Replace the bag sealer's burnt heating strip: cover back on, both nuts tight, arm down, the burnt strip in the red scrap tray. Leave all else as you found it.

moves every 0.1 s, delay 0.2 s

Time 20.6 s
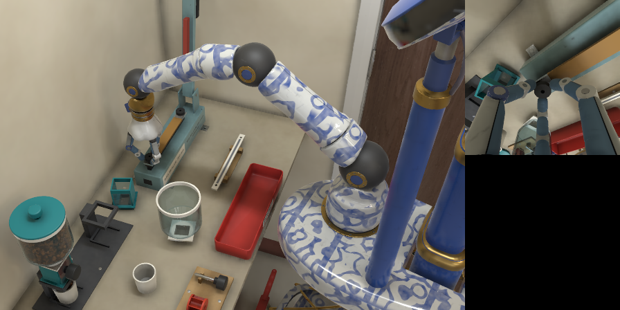C544 R441780541500600500600500508025t500480647i518511647m482511647e512685516

R500500500500453500500t500510495i491494495m510495495
R500500500500443500500t500516493i485491491m516492491
R501500500500442500500t500516492i483489490m518491490e506503515
R501500500500442500500t500515493
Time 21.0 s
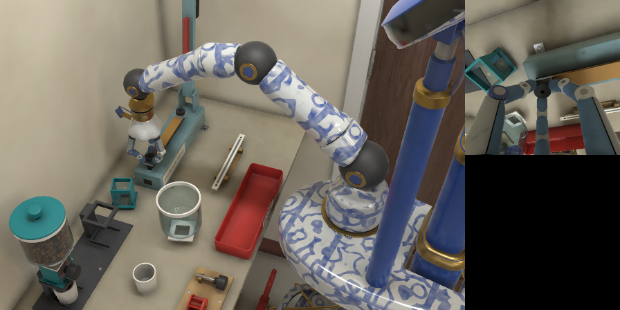C544 R441780541500600500585500553023t500481647i517510646m483509647e512686518

R501499500500441500500
R500499500500441501500
R500499500499441501500
R500499500499441500500e505507514
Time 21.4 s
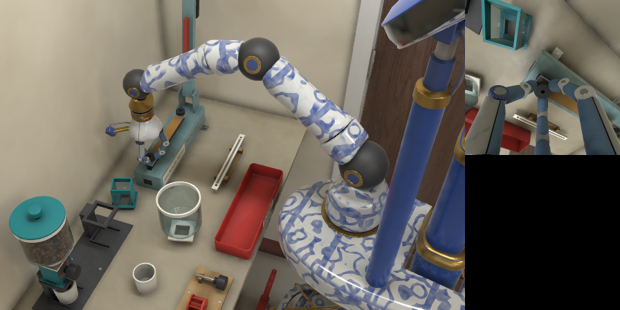C544 R441780541500600500513500599021t500482646i517510646m484510646e514687524

R500499500500442500500
R500499500500442501500
R500499500500441500500
R500499500500441500500e504509513
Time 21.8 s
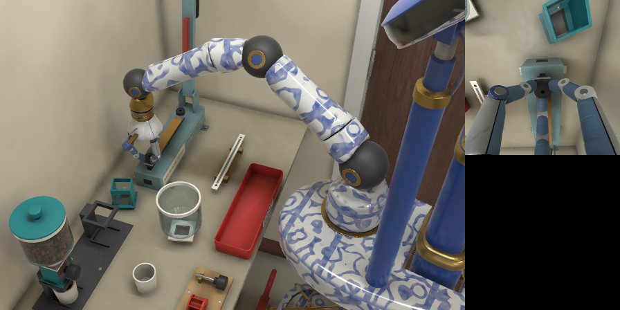C544 R441780541500600500431500573021t500482646i516510646m484509646e516689529

R500499500499442500500
R500499500499442500500
R500499500500441501500
R501499499500441501500
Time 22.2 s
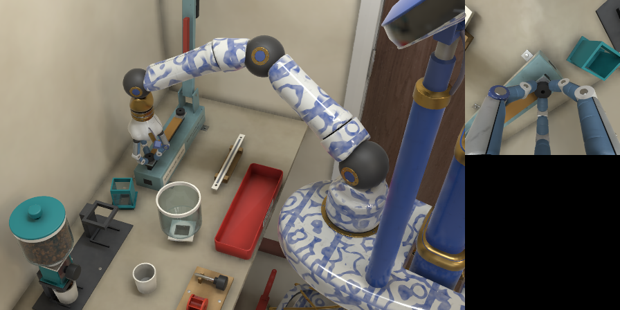C544 R441780541500600500400500493021t500482646i517510646m484509646e518693535

R500499499500442500500e503510511
R500499499500442500500
R500499500499441500500
R501499499499441500500
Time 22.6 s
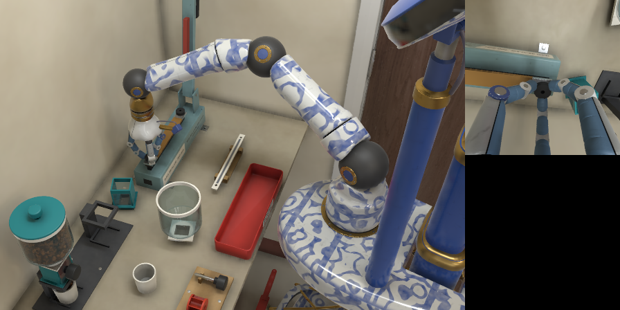C544 R441780541500600500442500418021t500482646i516510646m484509646e519696539

R501499499500441501500
R501499499500441501500i485488491e503511509
R501499499500441500500
R501499500499441500500
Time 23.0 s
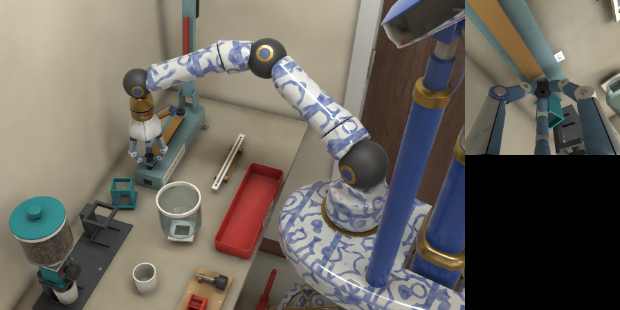C544 R441779541500600500527500404021t500482646i516510646m483509646e520700542

R501499500499446500500
R501499500500466500500
hold
hold
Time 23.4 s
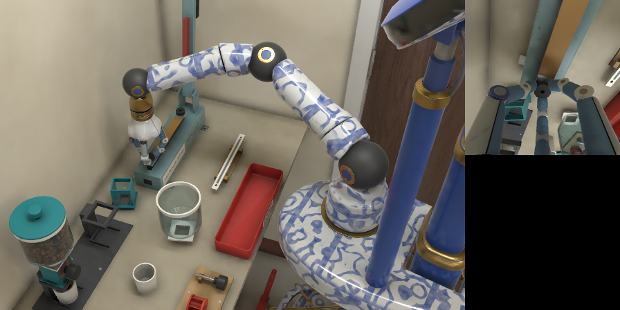C544 R441779541500600500588500453021t500482647i517509646m484509646e521704545

hold
R501499500500500500500t500508497i492495496m509495496
Rt500499500i499500500m501500500
Ri501500500m499500500
R501500500500504500500t500499500i501501500m499501500
R500500500500525500500t500499499i502501499m499501499e500499500
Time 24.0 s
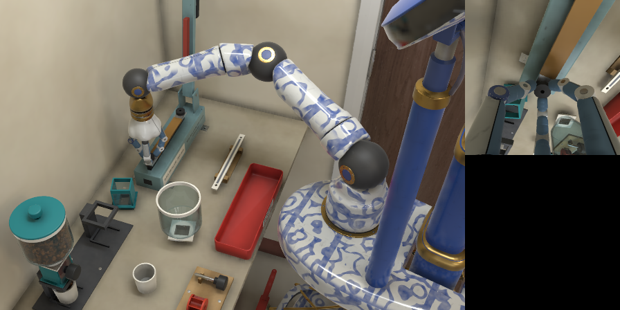C544 R441779541500600500591500458024t500480647i517510647m483510647e521704545

R500500500500547500500t500498500i502501500m498502500
R500500500500557500500t500495499i504503500m495503500
R500499500500558499500m495503500
R500499500500558499500t500497500m497501500e498492493
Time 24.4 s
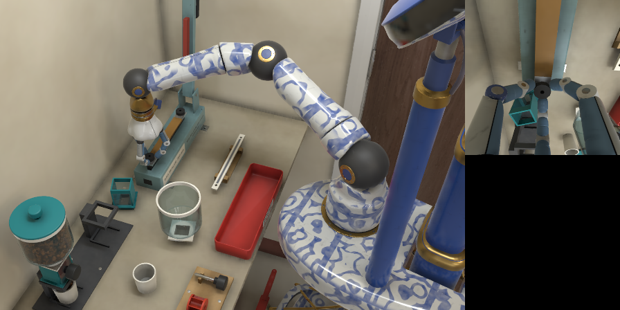C544 R441779541500600500561500421028t500478647i519510646m481511646e521703545

R500500500500559500500m499500500
R500500500500559500500
R500499499500559499500e497492492
R500499500500559499500
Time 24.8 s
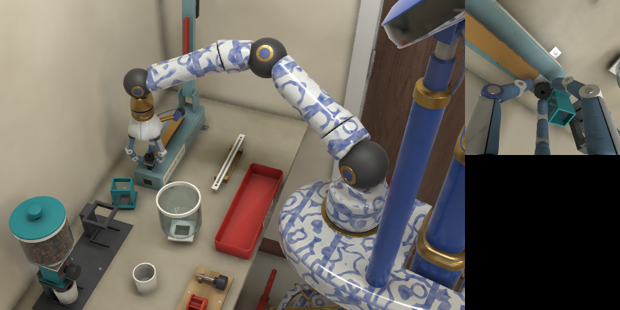C544 R441779541500600500478500403036t500474647i522513646m477513646e520699541

R500500501500558499500
R500500500500558500500
R500499500501559500500e498492491
R501499500500559499500
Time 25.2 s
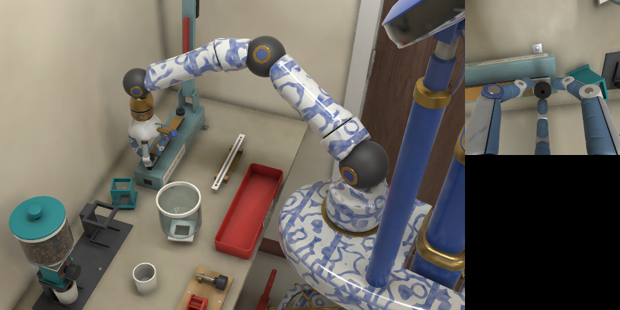C544 R441780541500600500410500456036t500474647i522513646m477513646e519695537

R501500500500558499500
R500500499500558500500
R500499500500558500500
R500499500500558500500e497494490
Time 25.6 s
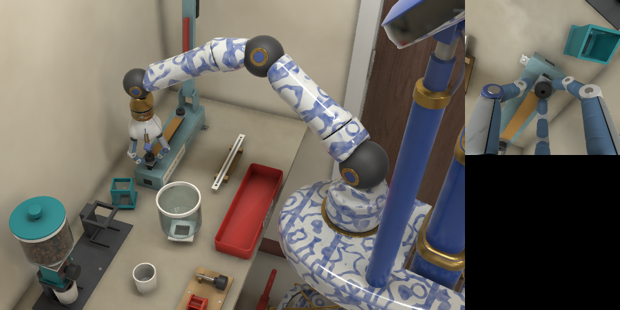C544 R441780541500600500409500541036t500474647i522513646m477513646e517692533

R500500500500559500500
R500500500500559499500
R500499500500558499500
R500500500501558500500e496495489
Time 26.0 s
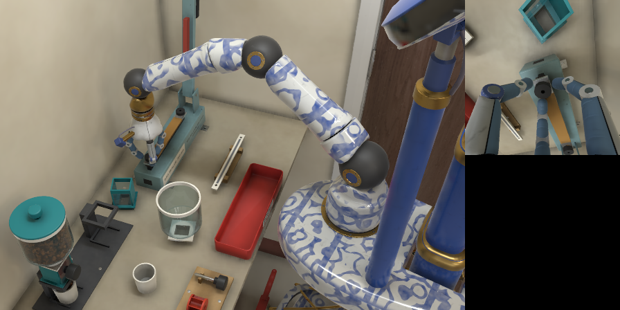C544 R441780541500600500475500597036t500474647i522513646m477513646e516689528

R500500500501558500500
R500500500500559500500
R500499500500559500500
R501499500500558500500
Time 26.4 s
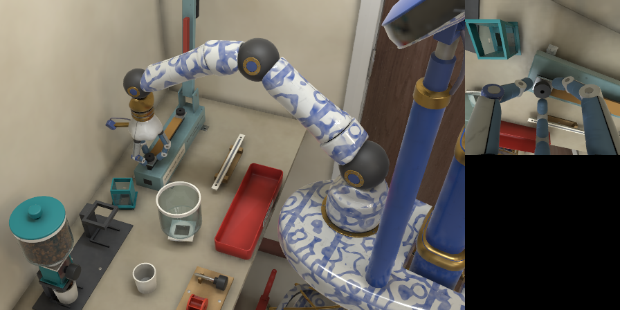C544 R441780541500600500559500581036t500474647i522513646m477513646e514687523

R500500500500554499500e496499489
R500500500500534499500
R500500500500512500500
hold
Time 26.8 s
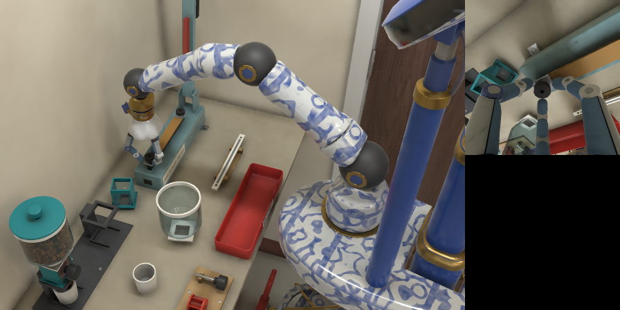C544 R441780541500600500599500513036t500474647i522513646m477513646e512685517

hold
Rt500503500i498499500m502499500
Rt500505500i496498500m504498500
Rt500505500
Rt500505500i496498500m504498500
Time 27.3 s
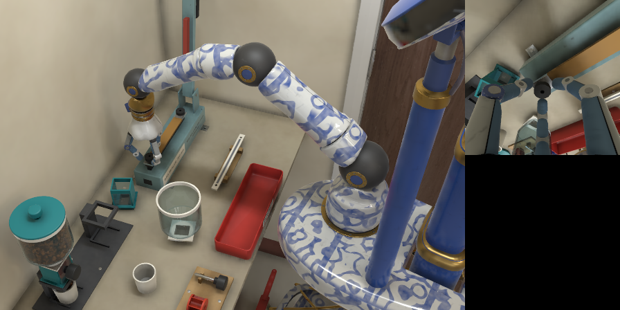C544 R441780541500600500600500508034t500475647i522513646m478513646e512685517

Rt500505500i496498500m504498500
R500500500500496500500t500501500i496498500m504498500
R501500500500476500500i498499500m502499500
R501500500500454500500t500506497i494496497m506496497
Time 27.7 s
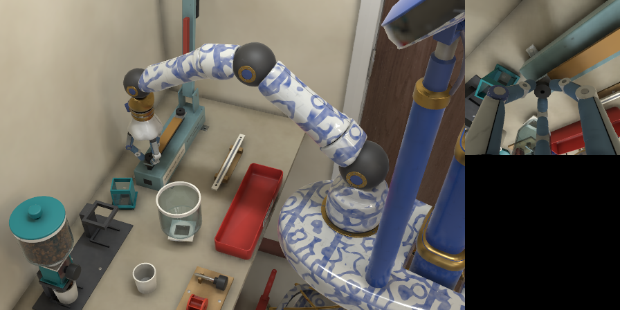C544 R441780541500600500600500509025t500480647i518511647m482511647e512685517

R500500500500443500500t500513494i488492493m513493493e505503514
R500500500500441500500t500517492i483489490m518491490
R500500500500441500500t500515493
R501499500500442501500
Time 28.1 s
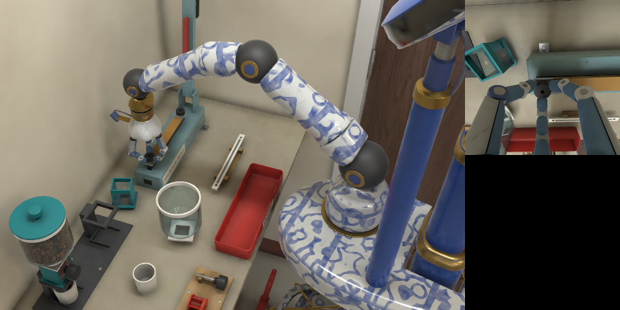C544 R441780541500600500571500570022t500481646i516510646m483509646e513686520

R501499500500442501500
R500499500500441500500m516491491e505507515
R500499501499441500500
R500499501499442500500
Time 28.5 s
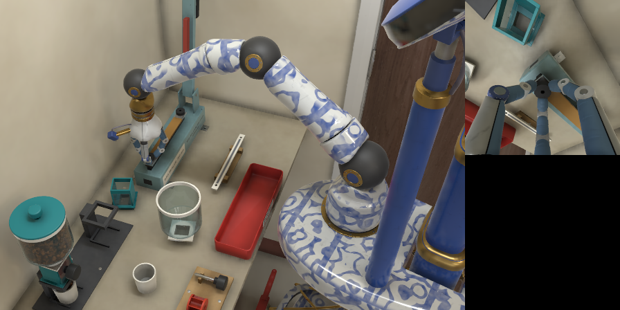C544 R441780541500600501491499600022t500482646i516510646m484510646e515687525

R500499500500442500500
R500499500500441500500
R500499500499441501500
R501499500499441501500e505508513
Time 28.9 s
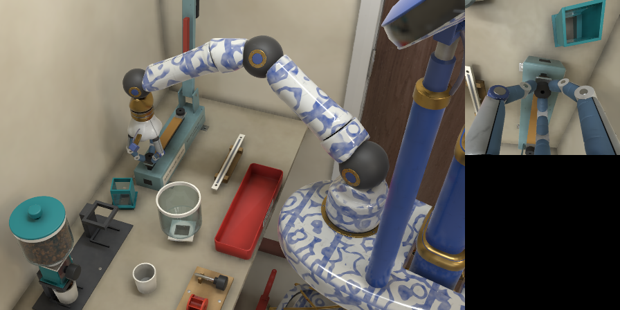C544 R441780541500600500417500556022t500481646i516510646m484509646e517690531

R501499500500442500500
R500499500500442500500
R500499500500441500500e503509511
R500499500500441501500
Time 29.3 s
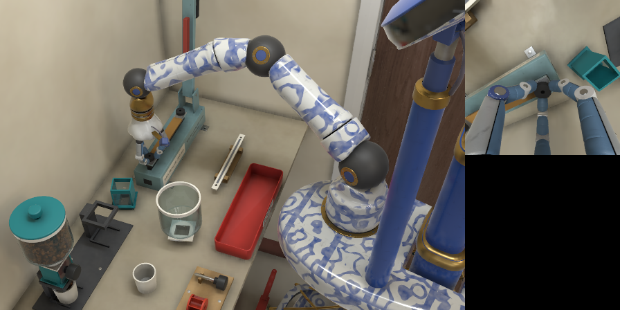C544 R441779541500600500404500471022t500482646i516510646m484510646e518693536

R500499500499442501500
R500499500500442500500i484488490
R501499500500441500500e502511509
R501499500500441501500
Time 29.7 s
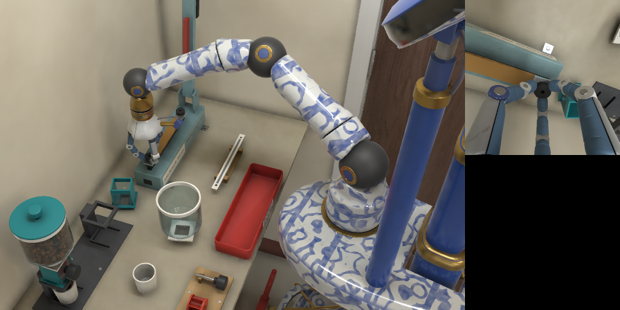C544 R441779541500600500461500408022t500482646i516510646m484510646e520697540

R501499500499441501500
R500499500500441500500
R500499500500442500500e501511506
R501499500500446501500
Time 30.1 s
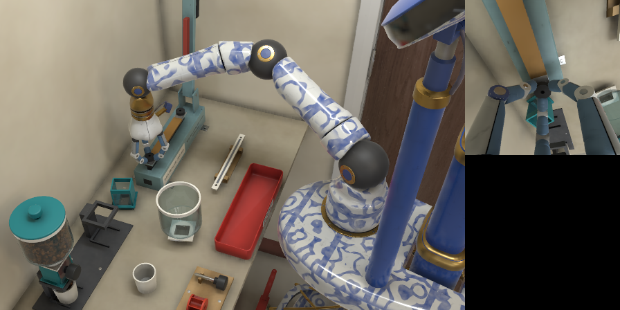C544 R441779541500600500548500412022t500482646i516510646m484509646e521701543

R501499500500466501500
R501499500500488500500
hold
hold
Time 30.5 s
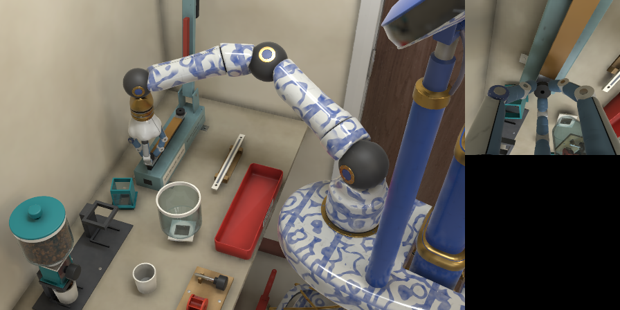C544 R441779541500600500590500457022t500481646i516509646m484509646e521705546

R501499500500500500500t500511496i488492494m513493494
R500499500500499500500t500504499i496497498m504498498
Rt500499500i501500500m499500500
R501499500500505500500i501500500m499501500
R501500500500525500500t500498500i502501500m499501500
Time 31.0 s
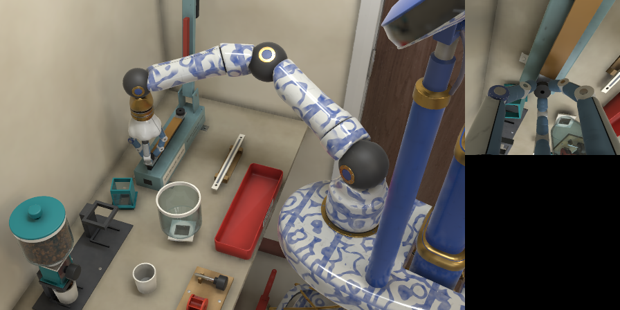C544 R441779541500600500591500458022t500481647i516510646m483510646e521705546

R500500500500545499500t500498499m498501499
R500499500500554499500t500496499i503502499m497502499e498494495
R500499500500556500500m497501499
R500500500500557500500i502501500m498501500
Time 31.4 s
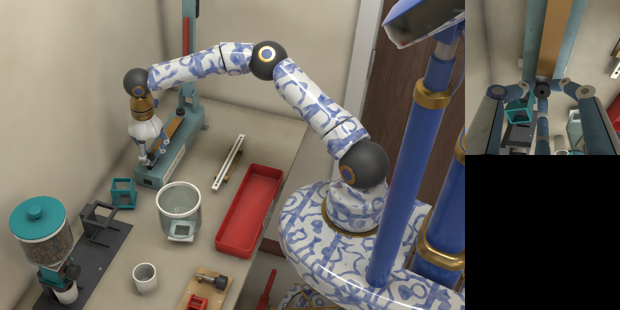C544 R441779541500600500570500429027t500478647i518511646m481511646e521703544

R500500499500557499500i502501501
R500500500500557499500t500499501m499500501e498492493
R500499500500556499500
R500499500500556499500
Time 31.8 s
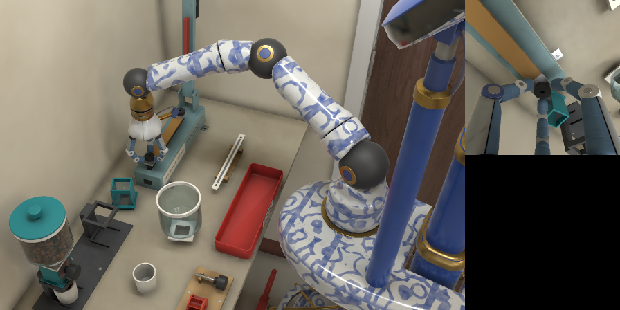C544 R441779541500600500493500400033t500475646i521512646m479512646e520699541

R500499500501557500500e498492492
R500500500501557500500
R501500501500556499500
R500499500500556499500
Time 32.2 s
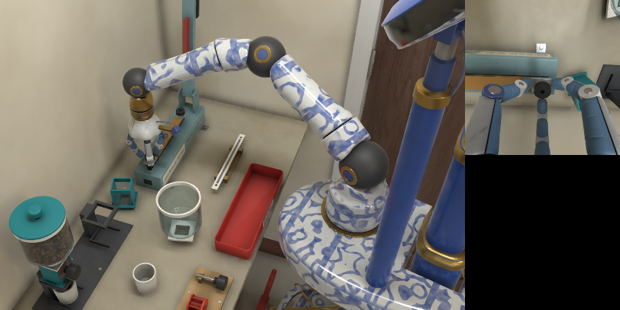C544 R441779541500600500420500440035t500474647i522512647m478512647e519695538

R500499500500556500500
R500500499500556500500e498493492
R500500500500553500500
R500500500500533500500
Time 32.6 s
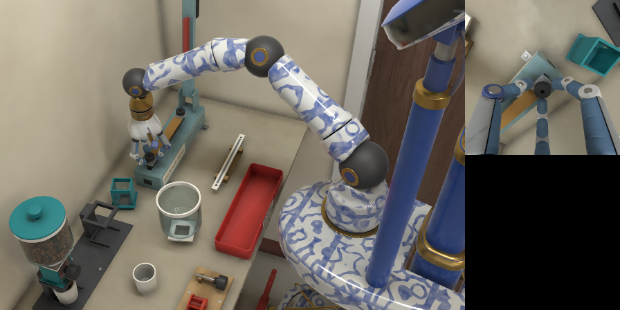C544 R441779541500600500402500521035t500474647i522512647m478512647e518692533

R501499500500512500500
hold
hold
R499500500500499500500t500504500i498499500m502499500
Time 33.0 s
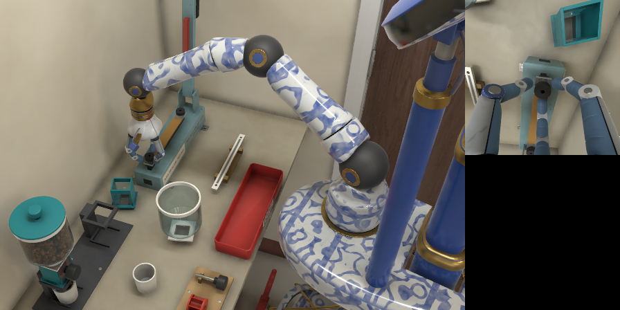C544 R441779541500600500425500566035t500474647i522512647m478512647e517690531

R499501500t500506500i496498500m504498500
Rm504498500
Rt500506500i496498500m504498500
Rt500501499i496498500m504498500
